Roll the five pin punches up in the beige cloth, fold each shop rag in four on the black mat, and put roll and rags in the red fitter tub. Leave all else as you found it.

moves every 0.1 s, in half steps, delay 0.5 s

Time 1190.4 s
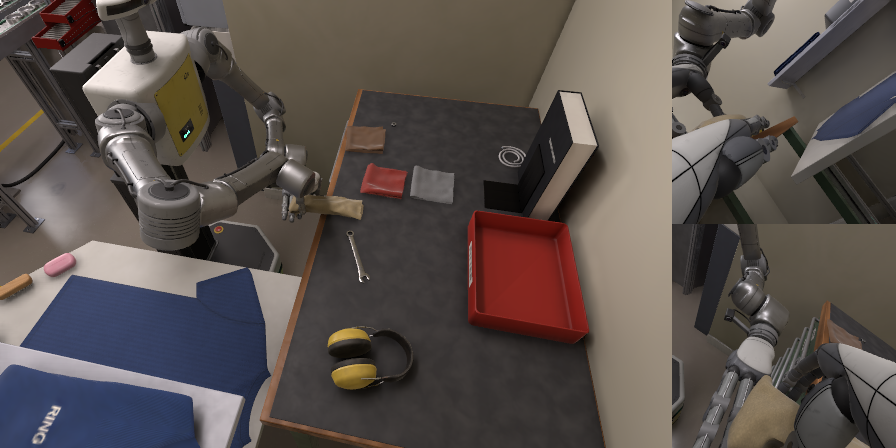C551 R475718448497600501521500598067t512509634i525593635m507593635r488594631e424630362 L462748454502577436497564577039t530395601i529345605m505334610r481341602e432732587

hold
hold
Lr500499499
hold
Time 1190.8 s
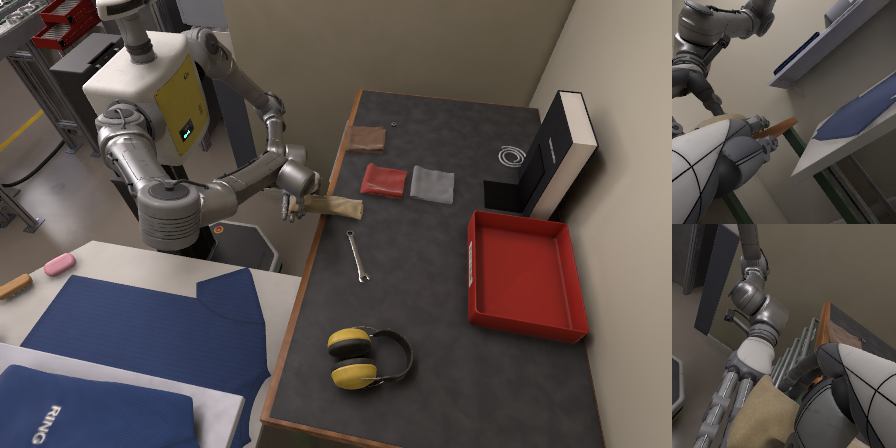C551 R475718448497600501521499598070t512508634i525594635m507594635r488594631e424630362 L462748454502577436497564577039t530395601i529345605m505334610r481343603e432732587

hold
hold
hold
hold
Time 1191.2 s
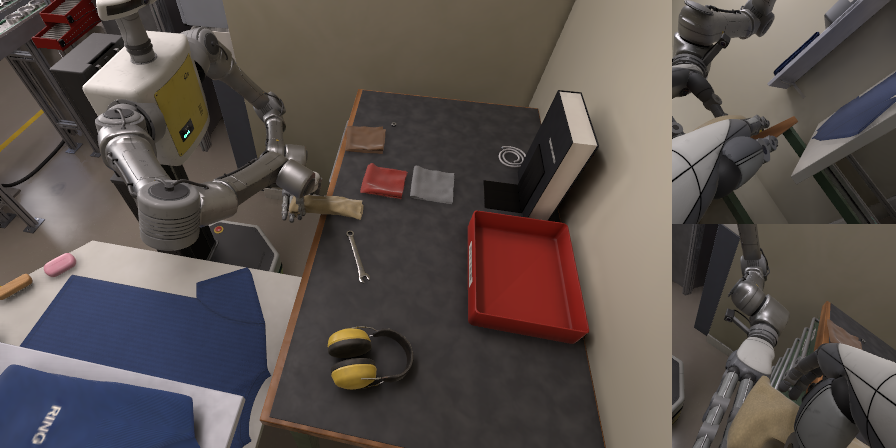C551 R475718448497600501521499598070t512508634i525594635m507594635r488594631e424630362 L462748454502577436497564577039t530395601i529345605m505334610r481344605e432732587

R500500500
R503500501499500498500
R504500500
R506500499498500496500
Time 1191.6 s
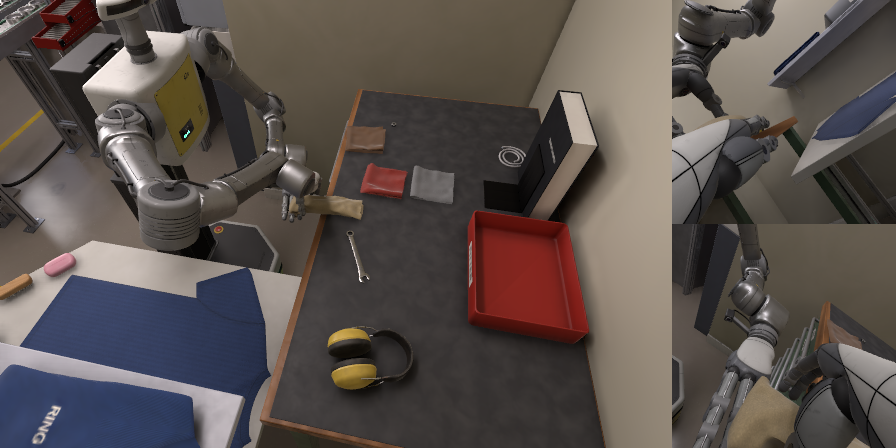C551 R475718448497600501521499598070t512508634i525594635m507594635r488594631e424630362 L462748454502577436497564577039t530395601i529345605m505334610r481344605e432732587

R507502501
R507502501498500496500
R504504500 Lr499499499
R503504501
R501506502e506500504
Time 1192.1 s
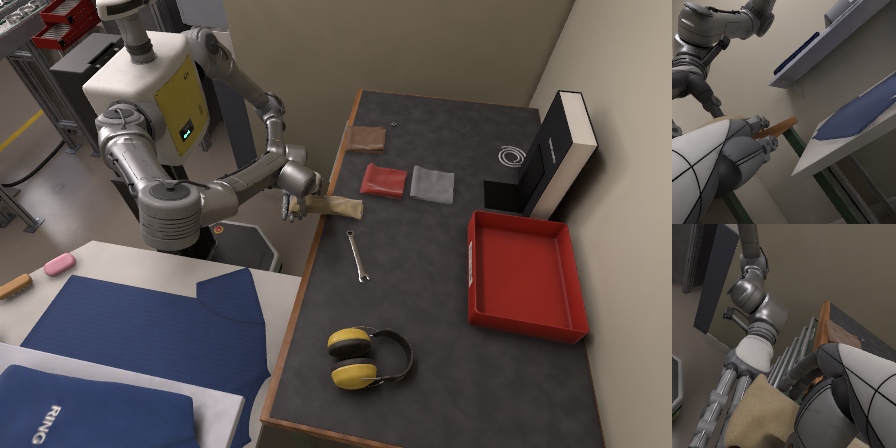C551 R477719448498600501521500598070t512508634i525594635m507594635r488594631e424630362 L462748454502577436497564577039t530395601i529345605m505334610r481344605e432732587

R498506501
R498508501
R498508501
R498508501t501503500i500497500m500497500r500497500 Lr500499498
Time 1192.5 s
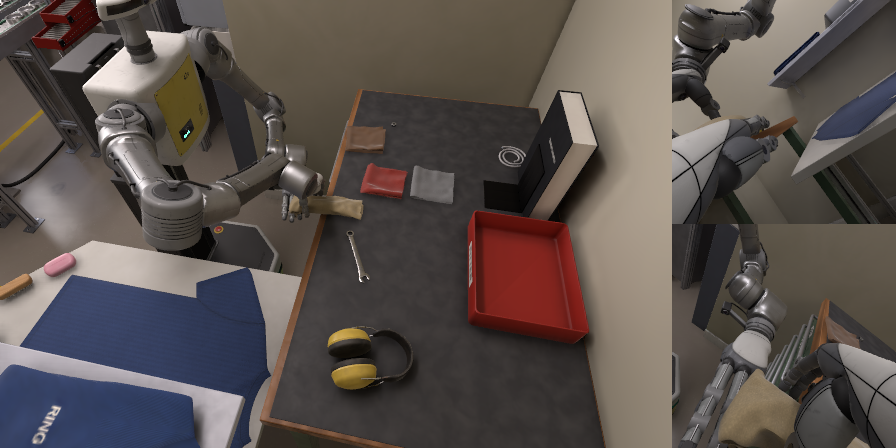C551 R478720448499600500521500598070t512508634i525594635m507594635r488594631e425631363 L462748454502577436497564577039t530395601i529345605m505334610r481344605e432732587

R496506502t500504500m500499500r500494500
R497504503t500501500i500499500r500499500
R499504503t500502500i500497500m500497500r500498500
R499506503t501504500i500495500m500495500r500497500
